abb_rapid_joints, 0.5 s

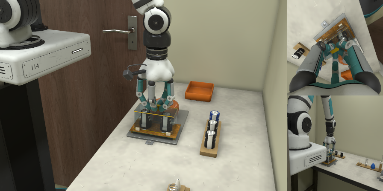R joints -17 24 127 0 29 -81, 453 123 93, 0 0 -100, -14 99 0, 9, tips 0 -12 146, 16 -5 146, 7 10 146, -7 10 146, -19 -6 146. Torso joints 703. Base. Camera 759 -589 473, -40 82 -41, 90 44 0
MoveAbsJ [-17.2,23.5,127.0,0.0,29.4,-80.9], vmax, fine, tool0;
g_MoveTo 8.9;
Set_thumb [0.0,-12.2,145.7];
Set_index [16.4,-5.3,146.4];
Set_middle [7.1,10.4,146.2];
Set_ring [-6.8,10.5,146.0];
Set_little [-19.2,-6.3,146.2];
Set_torso [703.0];
Set_base [0.0,0.0,0.0];

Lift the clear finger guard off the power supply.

MoveAbsJ [-17.1,17.1,127.1,-0.1,35.6,-81.0], vmax, fine, tool0;
g_MoveTo 0.0;
Set_thumb [0.0,0.0,138.1];
Set_index [-3.1,1.2,134.1];
Set_middle [-3.0,-5.5,134.2];
Set_ring [2.2,-5.6,135.0];
Set_little [0.2,0.0,134.4];
Set_base [-0.1,-0.1,0.0];
